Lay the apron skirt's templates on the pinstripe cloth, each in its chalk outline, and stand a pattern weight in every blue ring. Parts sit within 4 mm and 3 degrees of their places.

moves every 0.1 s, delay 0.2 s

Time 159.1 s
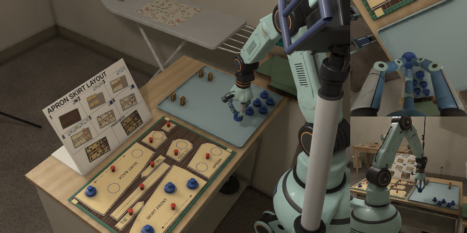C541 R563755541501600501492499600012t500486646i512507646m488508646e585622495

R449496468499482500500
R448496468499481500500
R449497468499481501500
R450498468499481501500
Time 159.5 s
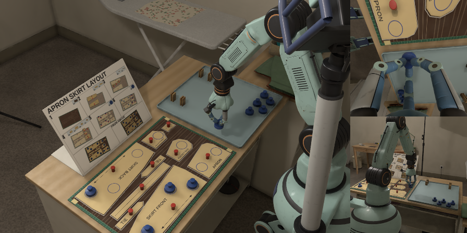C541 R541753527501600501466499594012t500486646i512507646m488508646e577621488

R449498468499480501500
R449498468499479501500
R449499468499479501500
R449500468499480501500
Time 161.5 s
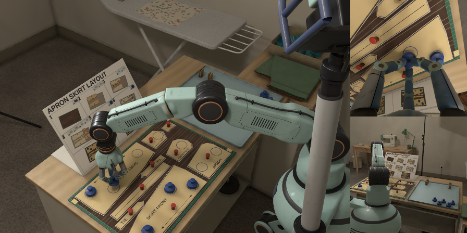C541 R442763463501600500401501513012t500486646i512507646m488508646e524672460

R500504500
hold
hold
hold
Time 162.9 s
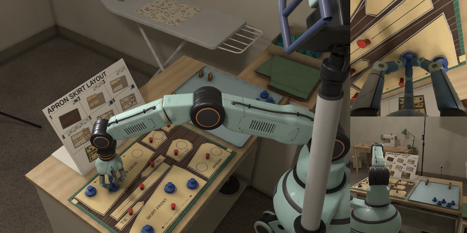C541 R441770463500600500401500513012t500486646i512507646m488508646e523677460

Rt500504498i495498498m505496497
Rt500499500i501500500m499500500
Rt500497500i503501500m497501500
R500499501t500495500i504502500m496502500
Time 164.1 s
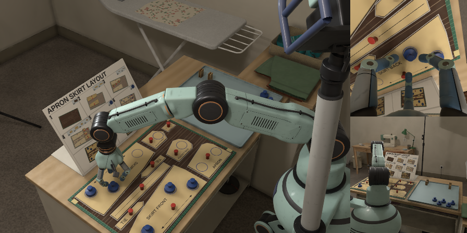C541 R442761464500600500401500513050t500467647i529517646m471517647e525670460

R543488531500508500500
R546491534500510499500
R548492536500512499500
R549494536500514499500
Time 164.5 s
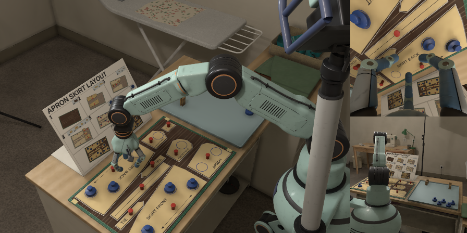C541 R457754475499600500403499523050t500467647i529517646m471517647e535651467

R549495536500515499500
R549496537500516499500
R549497536500516499500
R549498537500517499500
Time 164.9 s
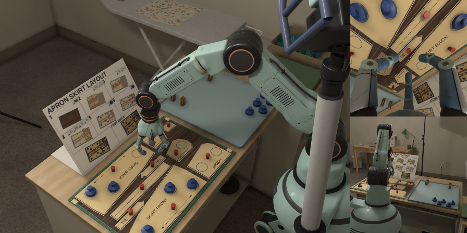C541 R479751491499600499410499543050t500467647i529517646m471517647e548637474

R549498537500517499500
R548499536500517499500
R548500537501518499500
R549500537501518499500
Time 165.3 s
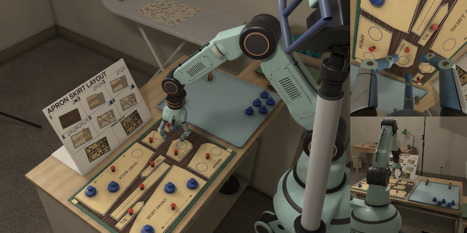C541 R501750507499600499423500564050t500467647i529517646m471517647e560629481

R549500537500518499500
R549501537500518499500
R548502537500517499500
R548502536501516499500
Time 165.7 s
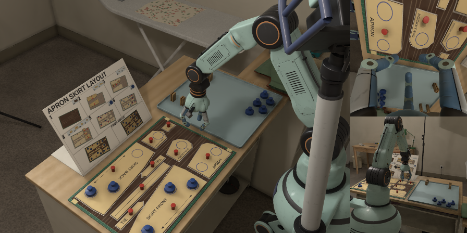C541 R522750524499600499443500582050t500467647i529517646m471517647e570624486

R548502536501516499500
R548503536500515499500
R548505537500514499500
R547506537501512499500
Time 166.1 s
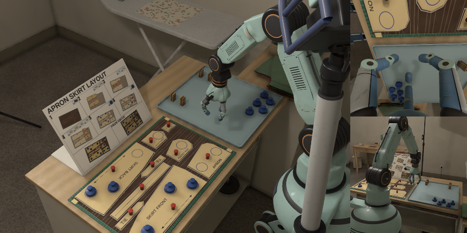C541 R544751540499600499466500594050t500467647i529517646m471517647e578623493

R547507536501511499500
R543508533501509500500
R538510530501507500500
R534512525500506499500
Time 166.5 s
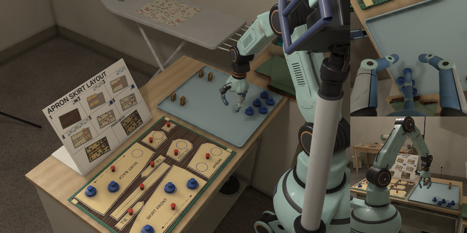C541 R565753556500600499485501599050t500467647i529517646m471517647e585626502

R527513520500504499500
R521514516501502499500
R514513511
R507510506
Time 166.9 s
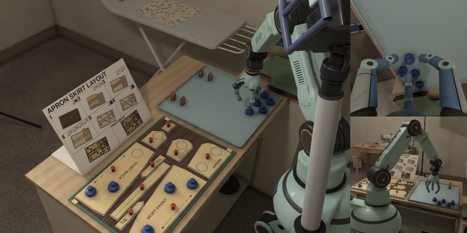C541 R580758568499600499494501600050t500467647i529517646m471517647e590631511

R503507502
R501504500
hold
hold
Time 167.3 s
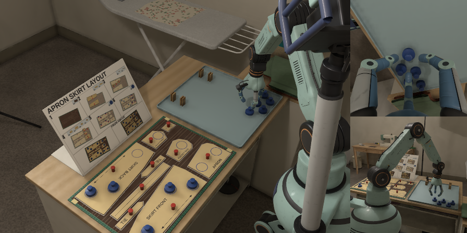C541 R584763571500600500495500600050t500467647i529517646m471517647e592634515

hold
hold
R500506501t500505500i496498500m505497500
R500511501
R500514500501501500500t500505500i496498500
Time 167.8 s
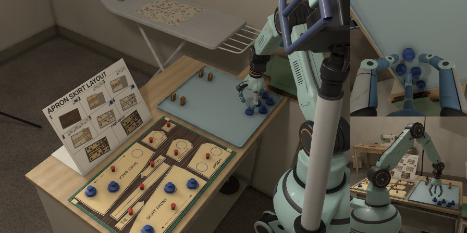C541 R584763571500600500495500600050t500467647i529517646m471517647e592634515

R500516500t500505500i496497500m505497500
R501514500t500505500i496497500m505497500
R501510500t500505500i496497500
R500506500t500505500i496498500m505497500
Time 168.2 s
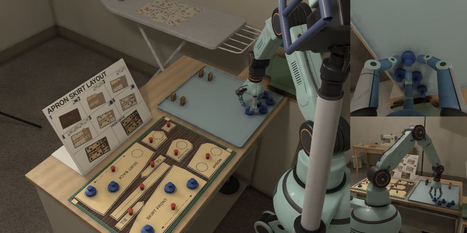C541 R584770571500600501496499600038t500474647i524514646m477513647e591637518

Rt500505500i496498500m505497500
R500501500t500505500i496498500m505497500
Rt500505500i496498500m505497500
Rt500505500i496498500m505497500
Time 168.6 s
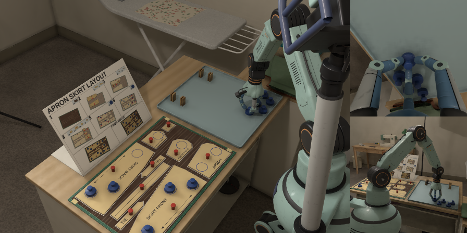C541 R585772571500600501496499600027t500479647i520512646m482511647e590639519

Rt500505500i496498500m505497500
Rt500503500i496497500m505497500
Rt500499500i496497500m501499499
Ri496497500
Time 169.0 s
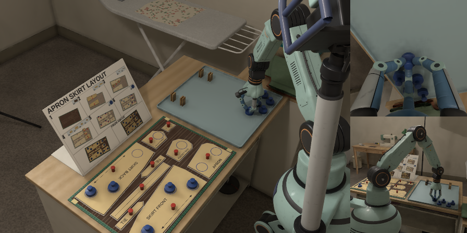C541 R585772571500600501496499600016t500485647i515509647m487508647e591639519

R500499500t500502499i499500499m503498498
R500496500t500509497i492496496m511494495
R500492500t500514494i486492491m517490491
R499487500
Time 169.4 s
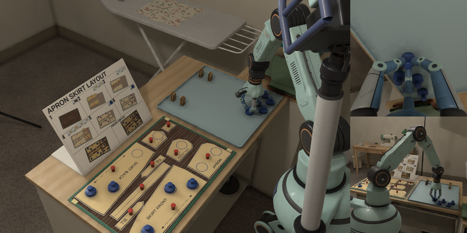C541 R585772571500600501496499600015t500484647i513507647m488507647e591639519

R496480498500499499500i485492491
R490475495500498499500t500513494i485492491m516490490
R477476488500496500500t500514493i483491490m518489489
R464480481500493500500t500516492i481489488m520488487
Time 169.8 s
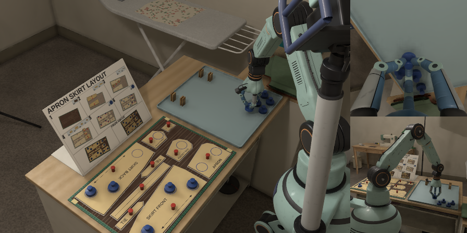C541 R583765570501600501495499600011t500486647i512507646m489507647e591635516

R454485476499490500500t500516491i480489487m521487486
R448489474499488500500
R447492473500485500500
R446494472500484500500
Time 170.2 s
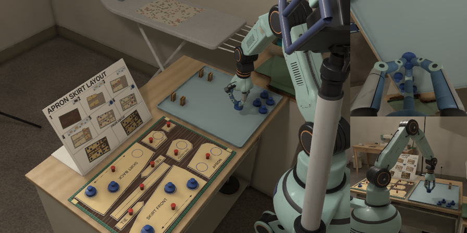C541 R566757562501600501483499598011t500486647i512507646m490506647e585629507

R445495472499482501500
R446496473499482501500
R446497473499481501500
R446497472499480500500
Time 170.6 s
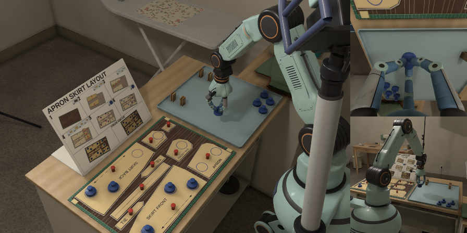C541 R542755549501600501458499591011t500487646i512507646m490507647e576628500

R446498472499480501500
R445499472499480501500
R446500473499481501500
R446500473499481501500
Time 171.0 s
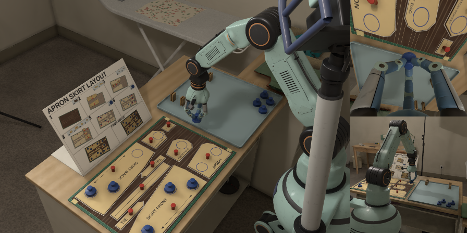C541 R518754537501600501433500574011t500487646i512507646m490507647e566631494

R446501472500481501500
R446502472500483501500
R447503473499485501500
R448505474499486501500
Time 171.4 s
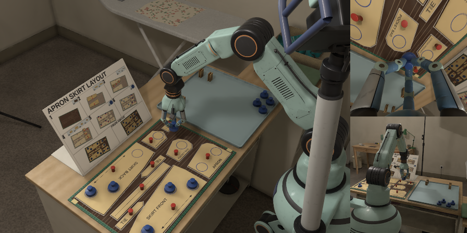C541 R494754524500600501415500552011t500487646i512507646m490507647e555637490

R450507475500488501500i481489488m522488486
R455509478500491501500
R462511481500494501500
R470514485500496501500
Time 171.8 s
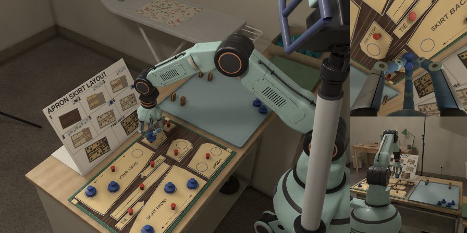C541 R472757513500600500406500534011t500487646i512507646m490507647e543648485

R481517490i481490488
R490517496
R496513499
R499508500
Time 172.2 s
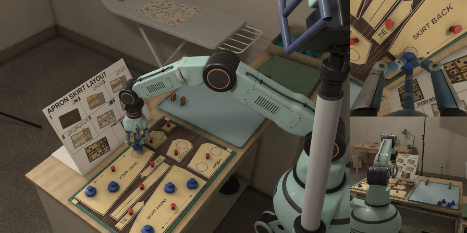C541 R461764507500600500404500530011t500487646i512507646m490507647e534660482

R500503500
hold
hold
hold
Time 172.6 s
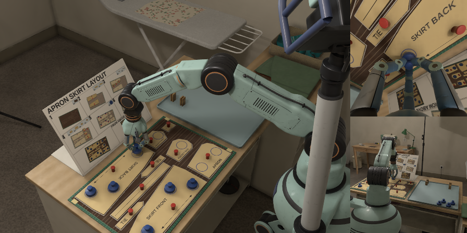C541 R460767507500600500405500530011t500487646i512507646m490507647e533663482

hold
R501504500
R501508501
R501509501
R500508501
R500505500
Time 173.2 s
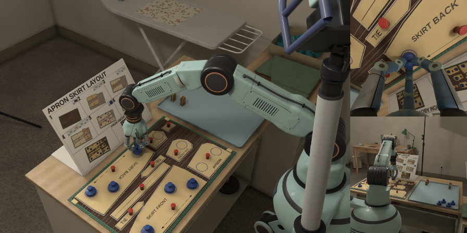C541 R460769507500600500405500530011t500487646i512507646m490507647e533663483

R500502500t501516492i481491489m521487485
R500501500t501516492
Rt501516492
R500500500t501516492
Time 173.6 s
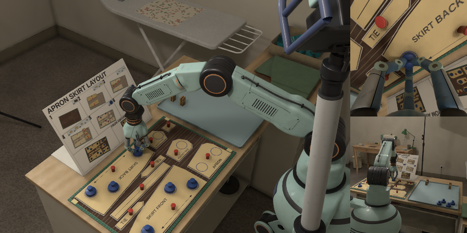C541 R460771507500600500405500530011t500487646i512507646m490507647e532665483

Rt501516491i480491488
Rt501512494i485493492m517490490
R500501500t500504498i495497498m506496497
Rt500499500i501500500m499500500
Rt500497500i503502500m497502500
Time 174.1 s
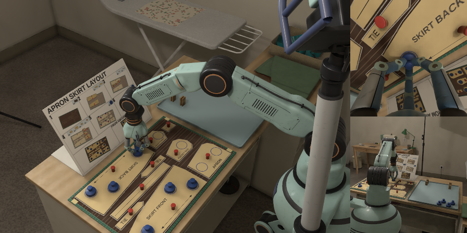C541 R460771507499600500405500530011t500487646i513507646m490507647e532665483

R500500500t500495500i504503500m496503500
R500499500t500483499i515509499m483509499
R500496500t500483500i515509500m482509500
R500492500i511506500m486507500
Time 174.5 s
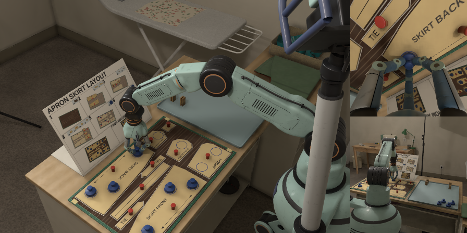C541 R460771507500600500405500530017t500483647i515509647m488508647e532665483

R501487500t500495500m494503500
R503480501t500499500
R507475503500502499500
R521475509500504499500
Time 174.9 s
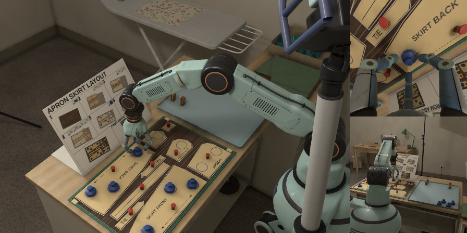C541 R460767507499600500405499530050t500467647i529516646m472517647e533663483

R535478516500506500500
R546484521500509500500
R553488524500512500500
R555491525500514499500
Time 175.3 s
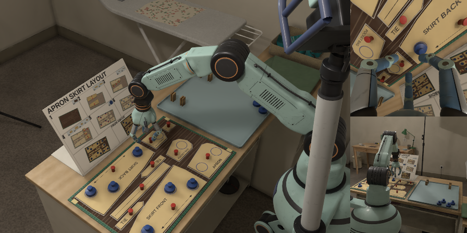C541 R472757512499600500407499537050t500467647i529516646m472517647e540651484

R555493526500516499500
R556495526499517499500
R555496525499518499500
R554497526500519499500
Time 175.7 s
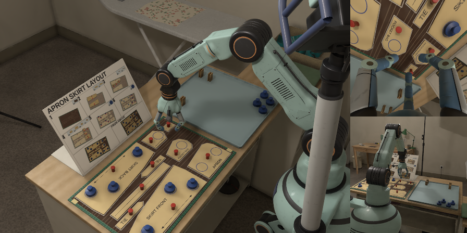C541 R496753523499600500418499557050t500467647i529516647m472517647e554637488

R554498526500520499500
R555498526500520499500
R556499526500521499500
R554500526500520499500
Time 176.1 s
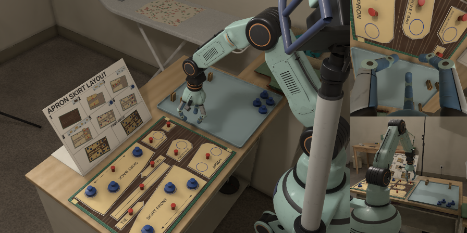C541 R520752535499600499438500578050t500467647i529516646m472517647e566630492

R555500527500520499500
R555501527501520499500
R555502526501520499500
R555503526500519499500
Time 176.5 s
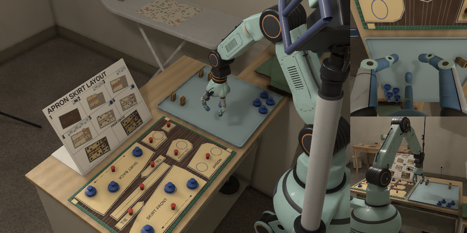C541 R545752547499600499465500594050t500467647i529516646m472517647e577626496

R554504526500517499500
R553505526500515499500
R552506525500514499500
R549507523501512499500
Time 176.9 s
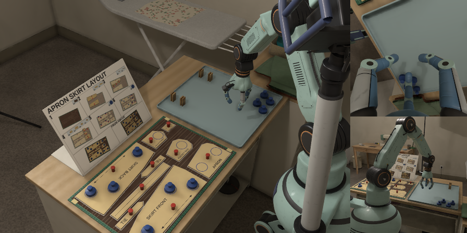C541 R566753557499600499489501599050t500467647i529516646m472517647e586625502

R546509521501509499500
R538511518500507499500
R532512515500505499500
R523512511
